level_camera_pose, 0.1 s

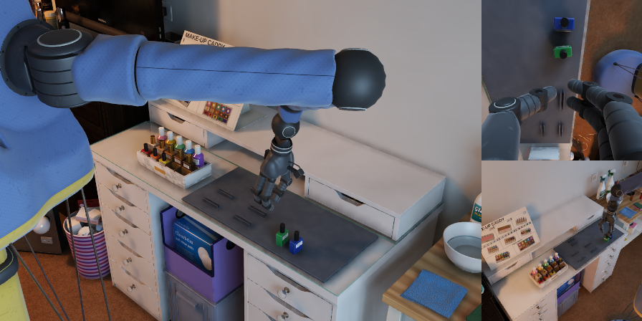R 81 988 1424, -13 99 8, -71 -3 -70, 16, tips 0 -20 177, 15 18 178, -15 19 178. Base. Camera 1136, -1 51 86, 100 1 0
R520747606487599508429497430016t500500500i500500500m500500500 B500500500

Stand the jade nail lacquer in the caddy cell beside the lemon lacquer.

R528751599487599506437497422016t500501500i500499500
